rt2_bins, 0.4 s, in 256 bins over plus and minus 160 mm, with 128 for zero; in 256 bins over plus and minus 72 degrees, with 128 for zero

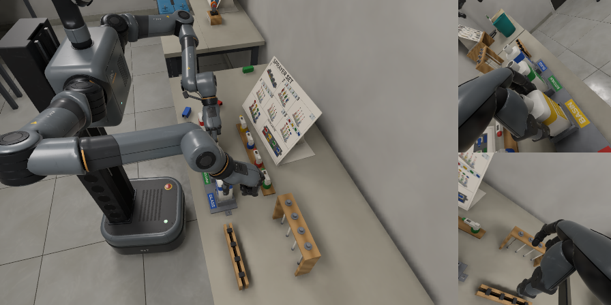R 521 -457 1068, -1 -1 -100, 100 5 -1, 47, tips 17 0 124, 27 85 120, 6 44 75, -13 40 66. L 435 -77 888, 0 1 -100, -15 99 1, 54, tips 17 -9 124, 26 -79 125, 6 -79 125, -14 -43 56. Base. Camera 450 -871 1720, 5 64 -76, 100 -8 0

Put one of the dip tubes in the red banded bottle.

0 190 140 90 128 128 135 185 128 138 119 128 123 124 128 128 128 128 128 128 133 136 178 128 128 131 70 128 133 128 129 121 128 128 121 128 128 130 133 128 128 128
